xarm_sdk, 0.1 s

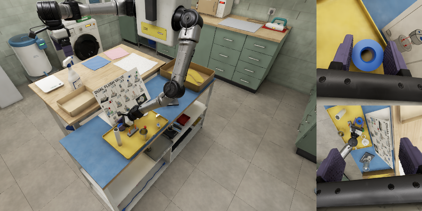R 595 -136 620, 4 3 -100, -8 -100 -4, 94. L 474 6 47, 62 -47 -63, -60 -80 0, 52. Base. Camera 912 732 1012, -55 -46 -69, -64 77 0
right.set_servo_cartesian([595.5, -135.7, 620.4, -177.9, -2.1, -4.6])
right.set_gripper_position(850)
left.set_servo_cartesian([474.0, 6.3, 47.4, 179.7, -51.3, -36.8])
left.set_gripper_position(472)
base.move(0.0, 0.0, 0.0)

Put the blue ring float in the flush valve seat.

right.set_servo_cartesian([595.4, -135.5, 620.6, -177.9, -2.2, -4.6])
left.set_servo_cartesian([467.5, 7.9, 72.3, 179.6, -51.3, -36.8])
left.set_gripper_position(385)
